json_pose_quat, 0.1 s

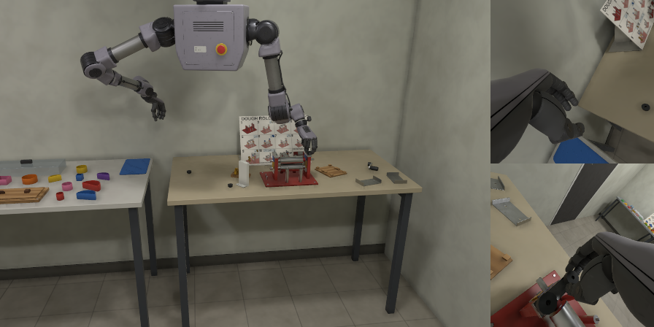R 303 -438 162, 1 -1 -100, -78 -63 0, 16, tips 8 33 123, 22 62 125, 5 65 126, -12 41 58, -27 38 53. L 318 384 311, 1 0 -100, -94 34 -1, 31, tips 15 -24 124, 23 -70 125, 5 -70 125, -13 -70 121, -33 -71 109. Base. Camera -1744 -384 822, 93 13 -34, 14 -99 0
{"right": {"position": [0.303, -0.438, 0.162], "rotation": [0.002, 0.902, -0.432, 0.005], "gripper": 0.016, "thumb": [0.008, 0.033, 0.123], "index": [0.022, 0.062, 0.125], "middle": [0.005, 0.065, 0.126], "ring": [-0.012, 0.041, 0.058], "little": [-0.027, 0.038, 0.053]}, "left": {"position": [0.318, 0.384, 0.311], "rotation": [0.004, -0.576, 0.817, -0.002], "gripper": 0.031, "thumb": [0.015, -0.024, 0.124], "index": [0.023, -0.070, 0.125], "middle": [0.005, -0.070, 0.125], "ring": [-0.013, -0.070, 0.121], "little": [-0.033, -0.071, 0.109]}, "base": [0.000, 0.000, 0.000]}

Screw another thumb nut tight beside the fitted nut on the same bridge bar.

{"right": {"position": [0.302, -0.435, 0.162], "rotation": [0.000, 0.861, -0.509, -0.001], "gripper": 0.002, "thumb": [0.022, 0.066, 0.108], "index": [0.021, 0.046, 0.119], "middle": [0.005, 0.043, 0.115], "ring": [-0.012, 0.041, 0.056], "little": [-0.027, 0.039, 0.052]}, "left": {"position": [0.318, 0.385, 0.311], "rotation": [0.004, -0.576, 0.817, -0.001], "index": [0.022, -0.070, 0.125], "middle": [0.005, -0.069, 0.125], "ring": [-0.012, -0.070, 0.121]}}
